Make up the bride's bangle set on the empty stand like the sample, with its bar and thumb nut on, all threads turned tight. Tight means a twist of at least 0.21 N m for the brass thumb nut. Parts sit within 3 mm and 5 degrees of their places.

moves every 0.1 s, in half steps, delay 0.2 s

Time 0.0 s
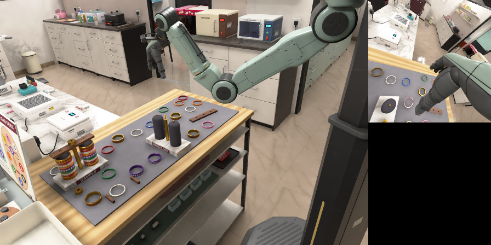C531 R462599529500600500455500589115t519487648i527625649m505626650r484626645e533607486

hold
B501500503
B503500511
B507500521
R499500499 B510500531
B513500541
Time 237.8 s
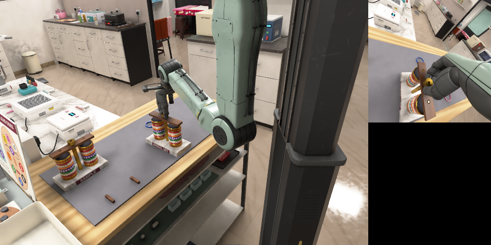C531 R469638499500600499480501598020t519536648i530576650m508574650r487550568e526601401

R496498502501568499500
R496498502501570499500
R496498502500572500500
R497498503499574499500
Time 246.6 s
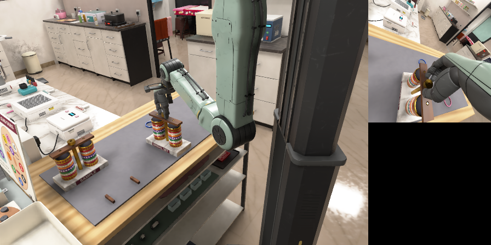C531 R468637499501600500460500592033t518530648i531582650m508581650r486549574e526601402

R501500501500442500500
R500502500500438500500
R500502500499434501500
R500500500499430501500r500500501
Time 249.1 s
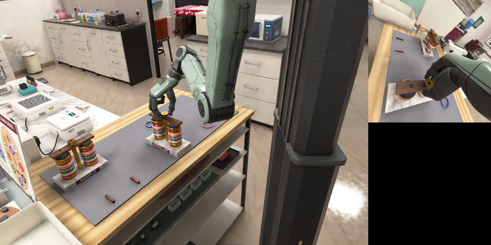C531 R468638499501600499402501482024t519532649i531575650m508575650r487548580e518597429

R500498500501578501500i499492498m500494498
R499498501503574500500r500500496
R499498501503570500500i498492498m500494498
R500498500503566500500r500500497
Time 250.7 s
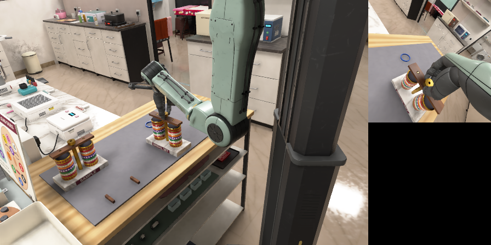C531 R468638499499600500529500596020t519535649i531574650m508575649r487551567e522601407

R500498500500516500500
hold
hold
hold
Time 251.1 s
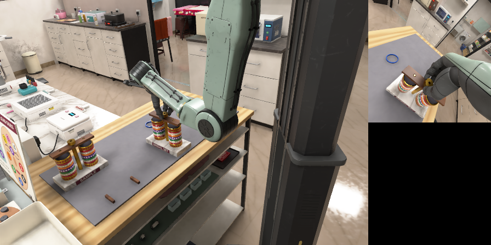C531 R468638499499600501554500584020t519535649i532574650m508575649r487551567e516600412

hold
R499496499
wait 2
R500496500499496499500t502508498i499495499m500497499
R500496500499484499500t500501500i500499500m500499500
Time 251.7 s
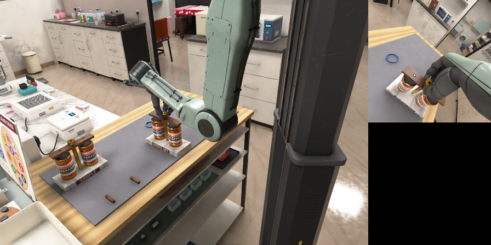C531 R468638499499600500554500584020t519535649i532574650m508575649r487551567e516600412

R500496500500460500500t500499500i500501500m500501500
R500498500500436500500
R500498500500430500500t500499500i500501500m500501500
R501498499501434501500i500502500m500501500
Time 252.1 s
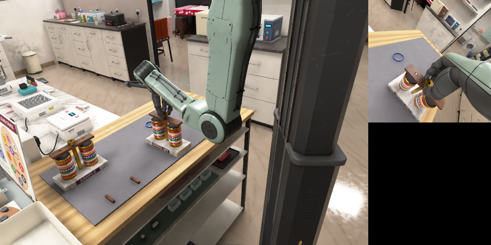C531 R468637499500600499534501594023t519533649i532575650m508576650r487551567e519600410

R500500500501438501500t500496500i500505500m500504500
R500502500501440501500t500495500i500506500m500505500r500498505
R501502499500442500500t500496499i499505500r500497508
R501500499500444500500t500499500r500498509
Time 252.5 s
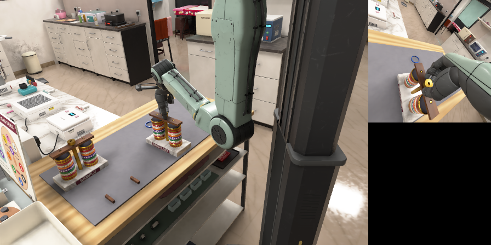C531 R468637499501600500484500599029t519531649i532578650m508579650r487551567e525601403

R501500499500444500500t500502500r500499507
R500500500500442500500
R500500500499440501500r500500503
R501500501499440501500
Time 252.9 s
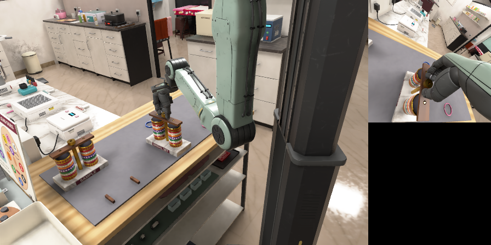C531 R468637499501600500444500583034t519529649i531582650m508582650r487548578e526601402

R501502501500438500500
R500500500500432500500
R500500500499428499500
R500500500499424499500
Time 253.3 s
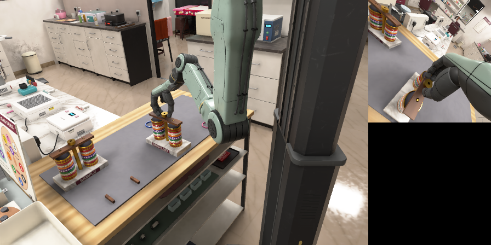C531 R468637499500600501412500548033t519530649i531582650m508582650r487548580e524601408

R500502500499422499500
R500502500497420500500
R501500501497422500500
R501498501499436499500
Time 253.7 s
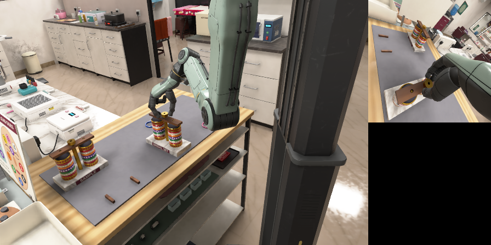C531 R468637499500600501400500492033t519530649i531582650m508582650r487548580e520599423

R500500500499456499500
R500500497499476499500
hold
hold
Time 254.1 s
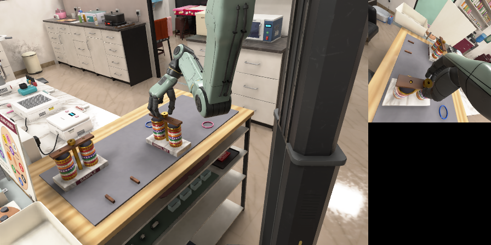C531 R468637499499600500413500451033t519530649i531582650m508582650r487548580e516595436

hold
hold
hold
R500502500
R500502500
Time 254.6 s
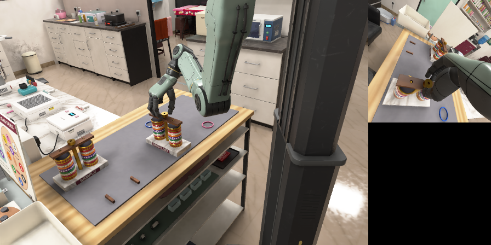C531 R468637499500600500413500450033t519530649i531582650m508582650r487548580e515595437

hold
hold
R500500500500502500500t500504500i500496500m500496500
R500500500500506500500t500506500i500494500m500495500
R500500500500512500500i500494500m500495500
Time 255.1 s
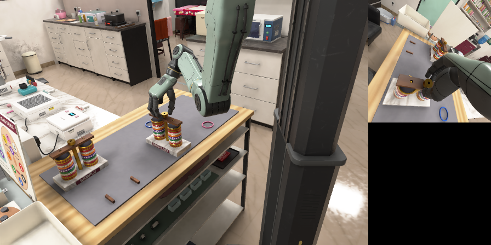C531 R468638499500600500413500450033t519530649i531582650m508582650r487548580e515595437

R500500500500520500500t500500499i500494500m500495500
R500500500500544500500t500499500i500499500m500495500
R500500500501568499500t501507499i499497499m500498499r500500499
R501500499501578499500t502514497i499495498m500497498r500500496
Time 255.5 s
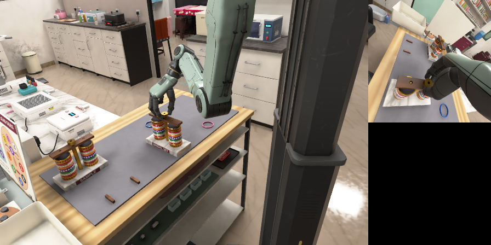C531 R468638499500600500409500459024t519534649i531576650m508576650r487548580e516595435

R501500499501580501500t503518495i499493497m500496497
R499500499501580501500m500495498r500500496
R499500499501578501500i499492498m500494498r500500497
R497498497501572501500r500500497
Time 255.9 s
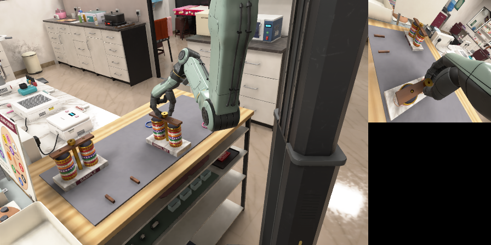C531 R468638499501600500401501513020t518536648i531576650m508574649r487548576e521599420

R496498499500568500500r500501497
R497500500501564499500r500501497
R497498500503562500500
R496498499503558500500t504516496r500501497
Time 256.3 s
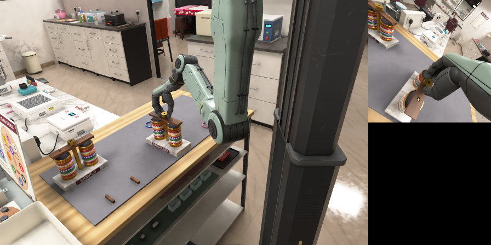C531 R468638499500600499423501564020t518536648i531575650m508574649r487549573e524601406

R496498499500558500500
R497498500500558500500
R496500502501558499500t505516496r500501498
R496498502501560499500
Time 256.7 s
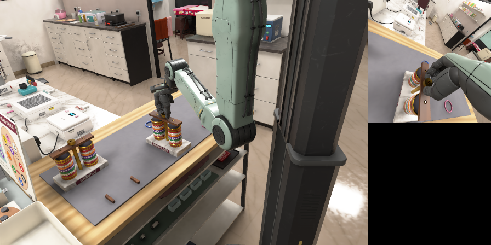C531 R469638499500600499459501591020t518536648i531575650m508574649r487550569e526601401

R496498502500562500500
R496500502500564500500
R496500502499570499500
R494498503499574499500
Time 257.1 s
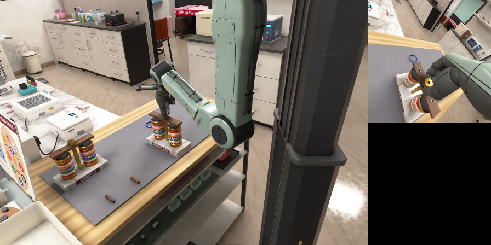C531 R469638499499600500503500600020t518535648i531575650m508574649r487551567e525601404

R494498503500578497500
R494498503500578497500
R496498504499564499500
R496498504499544499500
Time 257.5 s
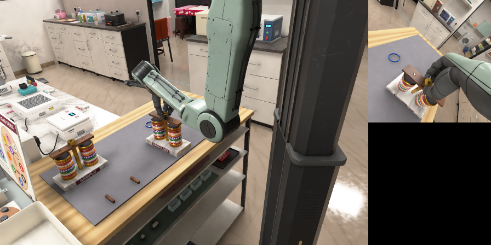C531 R469638499499600500556500583020t518535648i531575650m508574649r487551567e516600413

R497498503500522500500
hold
R499498504499502499500
hold
